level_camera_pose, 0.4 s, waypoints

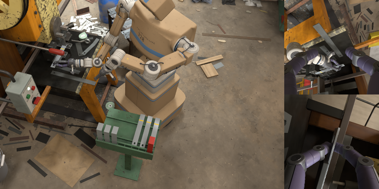R -550 1626 1344, -99 -3 -10, 6 -96 -26, 0, tips 0 -8 146, 0 8 146. L -201 1480 1133, -42 88 23, -62 -10 -78, 46, tips 0 32 146, 0 -31 147. Base. Camera 1655, 4 83 56, 100 -5 0
R362906586401497490506404474000t500500500i500500500 L450870533458588523438490422046t500500500i500500500 B500500500

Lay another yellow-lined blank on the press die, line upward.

R362906586401497490506404474016t500490500i500508500
